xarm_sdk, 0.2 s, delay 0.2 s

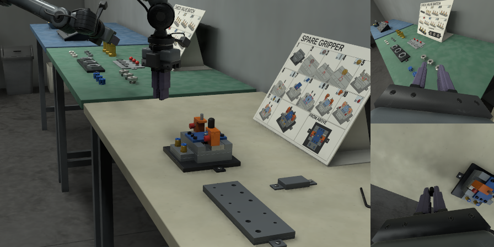R 499 -141 124, 0 0 -100, 60 -80 0, 12. L 496 476 190, 57 72 -38, 66 -69 -32, 29. Base. Camera 91 -1489 455, 32 90 -28, 94 -33 2
right.set_servo_cartesian([498.9, -141.4, 123.6, -179.9, -0.3, 36.8])
right.set_gripper_position(109)
left.set_servo_cartesian([496.3, 476.4, 190.0, -140.4, -60.3, 8.0])
left.set_gripper_position(261)
base.move(0.0, 0.0, 0.0)

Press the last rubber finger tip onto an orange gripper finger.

right.set_servo_cartesian([531.8, -229.1, 136.3, -180.0, 0.0, 30.8])
right.set_gripper_position(1)
left.set_servo_cartesian([496.3, 476.6, 190.4, -140.3, -60.3, 8.0])
